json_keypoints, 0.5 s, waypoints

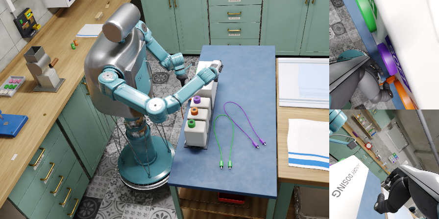R 566 16 1087, 19 43 -88, 16 87 47, 21, tips 17 22 106, 17 72 108, 6 43 75. L 401 -13 938, 37 -84 -41, 5 -42 90, 14, tips 16 -27 106, 17 -68 107, 6 -44 68. Base. Camera 750 -1301 2158, -27 67 -69, 96 23 -15
{"right": {"points": [542.2, -35.9, 1192.7, 562.3, -1.4, 1077.8, 568.9, 33.9, 1096.7], "thumb": [16.6, 22.3, 106.3], "index": [16.6, 72.1, 107.9], "middle": [6.2, 43.5, 74.5]}, "left": {"points": [356.9, 87.4, 986.8, 401.6, -20.1, 953.2, 399.9, -5.6, 922.1], "thumb": [16.2, -26.8, 105.7], "index": [17.2, -68.2, 107.1], "middle": [6.5, -44.1, 67.8]}, "base": [0.0, 0.0, 0.000]}

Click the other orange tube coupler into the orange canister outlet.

{"right": {"points": [444.9, -117.5, 1195.0, 488.6, -58.6, 1097.8, 497.5, -31.2, 1127.2], "thumb": [16.3, 21.5, 106.3], "index": [16.3, 72.1, 107.8], "middle": [6.2, 43.5, 74.8]}, "left": {"points": [350.8, 143.0, 1005.1, 371.7, 31.7, 961.9, 374.5, 49.2, 932.0], "thumb": [17.3, -26.3, 106.0], "index": [17.4, -67.8, 107.2], "middle": [6.5, -44.1, 73.8]}, "base": [0.1, -0.1, 0.000]}
